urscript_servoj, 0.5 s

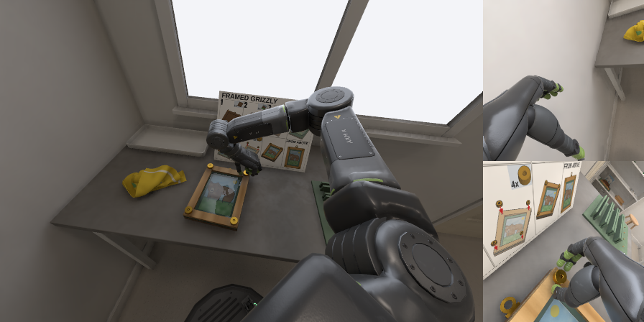R joints 105 47 -118 100 -92 105 -8, 427 -341 49, 1 1 -100, -52 -85 -1, 31, tips 15 24 124, 24 70 126, 6 70 125, -10 41 66, -21 39 60. L joints 59 120 -19 124 114 -74 21, 298 407 348, 0 0 -100, -100 0 0, 96, tips 15 12 123, 21 -106 124, 4 -106 125, -13 -107 122, -28 -104 102. Torso joints 231. Base. Head -36 41. Camera 109 -49 540, 55 -45 -71, -59 -81 6
servoj([1.8322, 0.8220, -2.0555, 1.7431, -1.6083, 1.8246, -0.1341]) # right
rq_move(172) # right
set_thumb([0.015, 0.024, 0.124]) # right
set_index([0.024, 0.070, 0.126]) # right
set_middle([0.006, 0.070, 0.125]) # right
set_ring([-0.010, 0.041, 0.066]) # right
set_little([-0.021, 0.039, 0.060]) # right
servoj([1.0256, 2.0886, -0.3325, 2.1612, 1.9880, -1.2935, 0.3720]) # left
rq_move(0) # left
set_thumb([0.015, 0.012, 0.123]) # left
set_index([0.021, -0.106, 0.124]) # left
set_middle([0.004, -0.106, 0.125]) # left
set_ring([-0.013, -0.107, 0.122]) # left
set_little([-0.028, -0.104, 0.102]) # left
set_torso([0.231])
set_base([0.000, 0.000, 0.0000])
set_head([-0.6301, 0.7069])

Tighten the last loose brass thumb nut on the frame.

servoj([1.9293, 0.9515, -2.1865, 2.0741, -2.0584, 1.6386, -0.6700]) # right
rq_move(188) # right
set_thumb([0.015, 0.028, 0.125]) # right
set_index([0.024, 0.064, 0.126]) # right
set_middle([0.006, 0.066, 0.126]) # right
set_ring([-0.010, 0.040, 0.065]) # right
servoj([1.0255, 2.0870, -0.3387, 2.1643, 1.9833, -1.2893, 0.3735]) # left
set_torso([0.232])
set_base([0.000, 0.000, 0.0002])
